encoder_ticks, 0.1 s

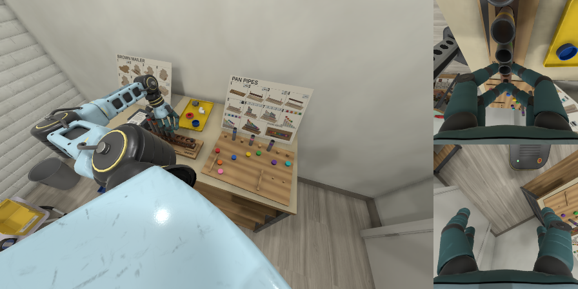R joints -13 123 36 120 128 -90 -46, 365 -262 406, 0 0 -100, 0 100 0, 112, tips 19 -66 131, 19 66 131, -19 66 131, -19 -66 131. L joints 114 126 -116 93 -86 86 3, 232 582 145, 14 -28 -95, 84 54 -4, 14, tips 18 14 131, 19 -16 131, -19 -5 128, -19 5 128. Torso joints 728. Base. Head 52 53. Camera 97 60 660, 37 48 -80, 79 -61 0
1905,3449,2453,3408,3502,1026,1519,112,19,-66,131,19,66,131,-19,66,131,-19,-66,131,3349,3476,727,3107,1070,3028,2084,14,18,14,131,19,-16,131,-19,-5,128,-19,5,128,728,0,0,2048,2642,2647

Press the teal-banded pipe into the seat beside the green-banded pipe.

1905,3449,2452,3408,3502,1026,1519,112,19,-66,131,19,66,131,-19,66,131,-19,-66,131,3351,3476,712,3103,1068,3013,2081,0,18,-6,121,19,18,111,-19,15,115,-19,-14,115,728,0,0,2048,2641,2647
